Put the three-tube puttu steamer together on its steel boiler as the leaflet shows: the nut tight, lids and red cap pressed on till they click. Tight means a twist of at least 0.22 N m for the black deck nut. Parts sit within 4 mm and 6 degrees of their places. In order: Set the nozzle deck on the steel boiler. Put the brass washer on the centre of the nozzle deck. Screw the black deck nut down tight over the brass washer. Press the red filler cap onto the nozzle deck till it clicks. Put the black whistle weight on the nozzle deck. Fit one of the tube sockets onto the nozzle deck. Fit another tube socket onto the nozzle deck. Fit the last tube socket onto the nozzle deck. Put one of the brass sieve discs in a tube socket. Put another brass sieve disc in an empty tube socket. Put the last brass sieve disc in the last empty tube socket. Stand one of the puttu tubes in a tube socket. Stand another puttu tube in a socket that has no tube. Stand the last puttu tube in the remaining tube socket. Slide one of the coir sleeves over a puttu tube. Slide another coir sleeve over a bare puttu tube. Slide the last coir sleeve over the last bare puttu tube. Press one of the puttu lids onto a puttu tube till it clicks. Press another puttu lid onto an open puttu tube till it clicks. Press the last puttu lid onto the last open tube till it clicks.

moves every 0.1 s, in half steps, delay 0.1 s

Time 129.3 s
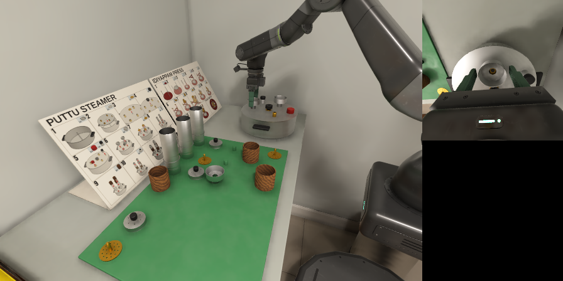C531 R546589485500600500539500592074e580486410

R501464497
R500446494
R497436486
R488448468
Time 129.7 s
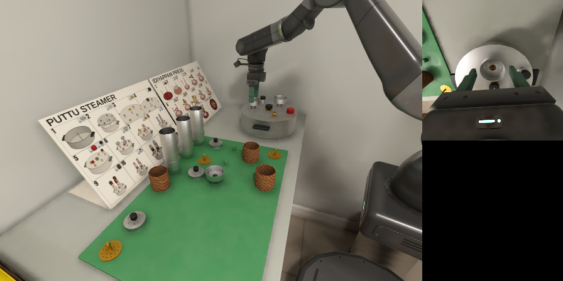C531 R546582485500600500539500592074e581483408

R476474445
R468498424
R460510410
R458518403
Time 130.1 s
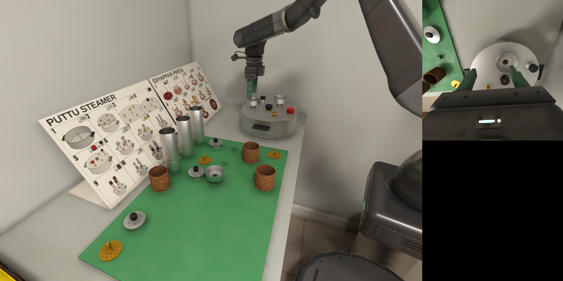C531 R541575474500600500539500592074e581476400

R457520401
R458518403
R459518402
R459518402
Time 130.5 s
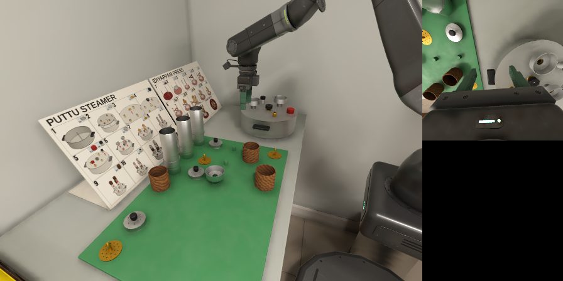C531 R533579455500600500539500592074e577471389

R458520403
R458518403
R459518402
R459518402
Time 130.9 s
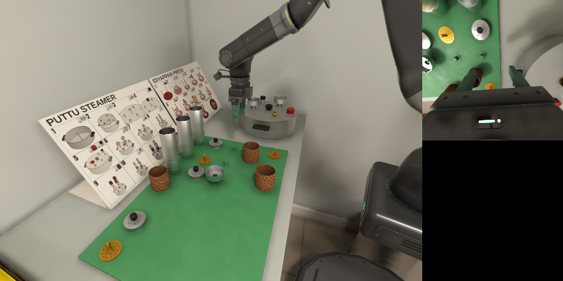C531 R522584431500600501539499592074e573469378

R458520405
R458520405
R458520403
R458518403
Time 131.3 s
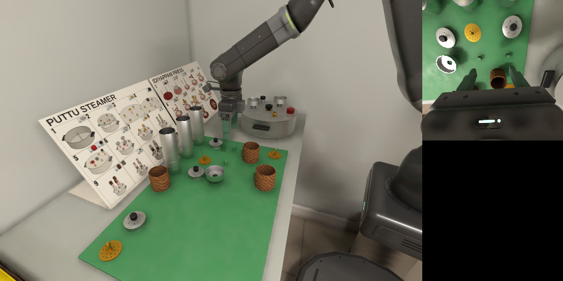C531 R512589410500600501539499592074e568469368

R458518405
R462518409
R468516418
R476514439
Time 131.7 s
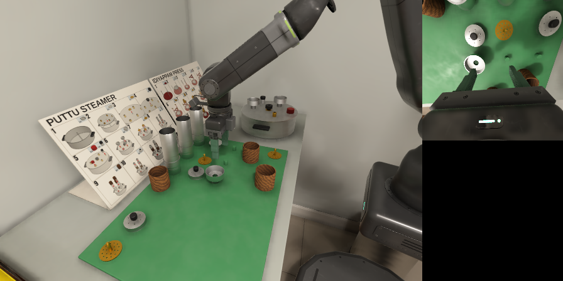C531 R503593389500600501539499592074e562471358

R483516462
R493512481
R500504494
hold
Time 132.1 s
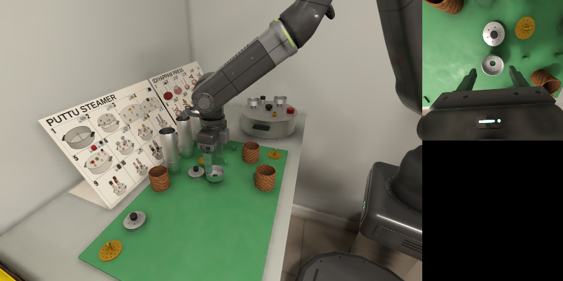C531 R498597379500600501539499592074e559473353

hold
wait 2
R503498503
hold
R503498503
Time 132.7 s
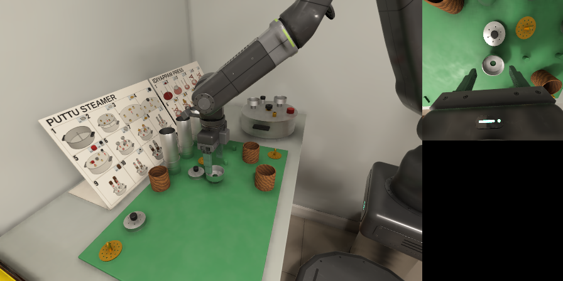C531 R499597379500600500539500592074e559473353

hold
hold
R502514499
R504530499
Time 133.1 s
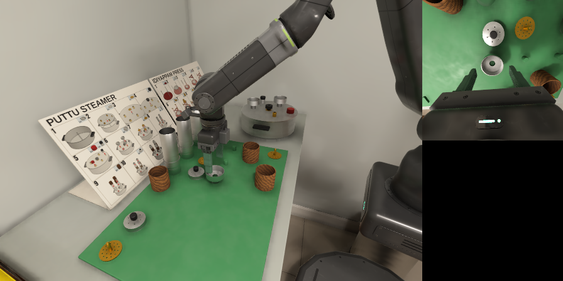C531 R499597379500600500539500592074e559473353

R503540501
R503540501
R503534501
R502522499
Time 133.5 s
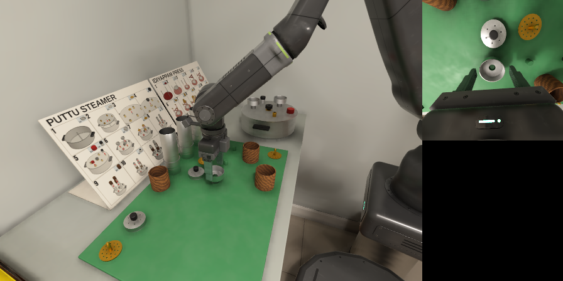C531 R499605379500600500539500592074e555477354

R502510499
hold
hold
R503498501500500500460
R503498501500500500460
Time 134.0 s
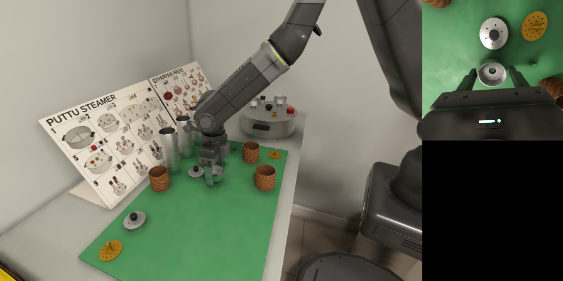C531 R499608379500600500539500592074e553479354

R503498501500500500460
R502498499500500500460
R503500501500500500490
R502498499500500500490
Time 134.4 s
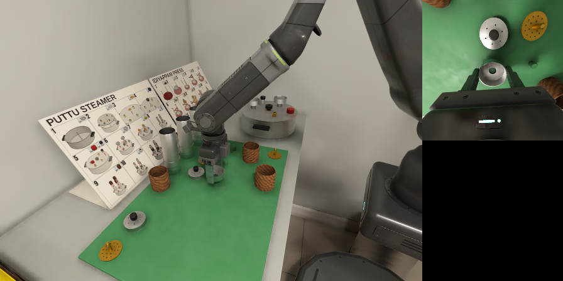C531 R499608379500600500539500592059e553479354

R502498499500500500490
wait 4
R503498501
hold
hold
R502478499
R504454500
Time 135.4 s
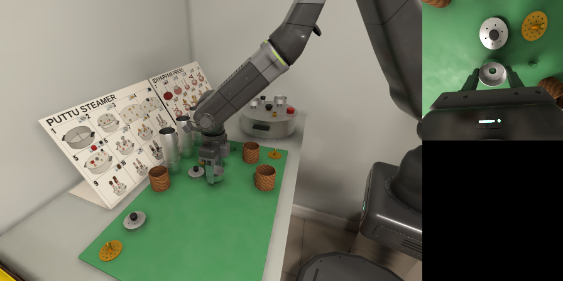C531 R499608379500600500539500592059e553479354

R511432511
R522426524
R538438543
R551458559
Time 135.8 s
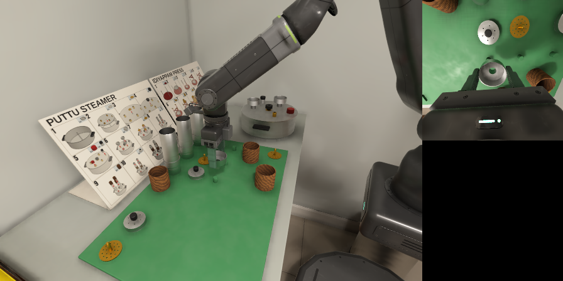C531 R502594383500600500539500592059e561471354

R560472571
R567480577
R567482579
R567482579
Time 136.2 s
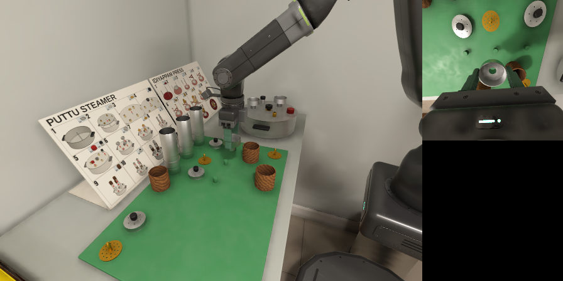C531 R515588399500600500539500592059e570466361

R566482580
R567484577
R567482577
R567482577
